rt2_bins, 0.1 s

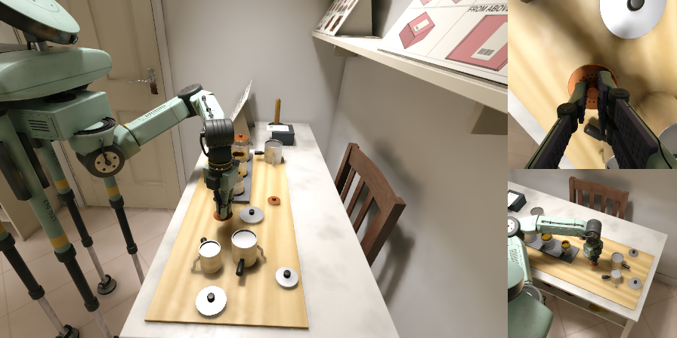R 630 -48 87, 0 0 -100, 95 -32 0, 11. Base. Camera 809 -613 584, -13 85 -52, 99 17 3

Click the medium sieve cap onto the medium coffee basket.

0 127 142 139 128 128 128 255 128 128 128
